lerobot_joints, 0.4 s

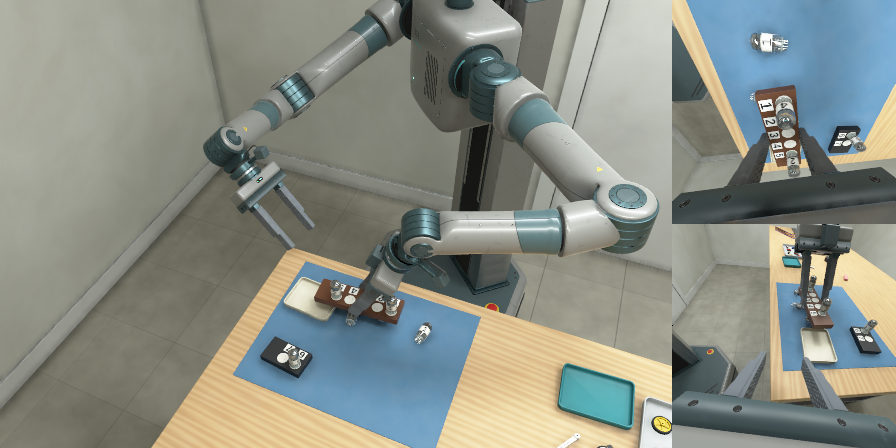R joints 68 -13 -55 55 -87 89 -67, 556 289 930, -45 59 -67, 79 61 0, 65. L joints 85 96 -88 118 -83 61 161, 479 503 920, 35 -28 -89, 63 78 0, 54. Torso joints 656. Camera 713 1228 1891, -18 -69 -70, -95 30 -5
{"right_j1.pos": 67.9, "right_j2.pos": -12.6, "right_j3.pos": -55.2, "right_j4.pos": 55.2, "right_j5.pos": -86.9, "right_j6.pos": 88.8, "right_j7.pos": -66.9, "right_grip.pos": 50, "left_j1.pos": 84.9, "left_j2.pos": 95.6, "left_j3.pos": -88.2, "left_j4.pos": 117.8, "left_j5.pos": -83.1, "left_j6.pos": 61.2, "left_j7.pos": 161.1, "left_grip.pos": 42, "t1.pos": 656.4}

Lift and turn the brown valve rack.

{"right_j1.pos": 67.9, "right_j2.pos": -12.6, "right_j3.pos": -55.2, "right_j4.pos": 55.3, "right_j5.pos": -86.9, "right_j6.pos": 88.8, "right_j7.pos": -66.8, "right_grip.pos": 50, "left_j1.pos": 83.1, "left_j2.pos": 88.7, "left_j3.pos": -86.4, "left_j4.pos": 125.6, "left_j5.pos": -85.3, "left_j6.pos": 61.0, "left_j7.pos": 164.8, "left_grip.pos": 33, "t1.pos": 656.4}
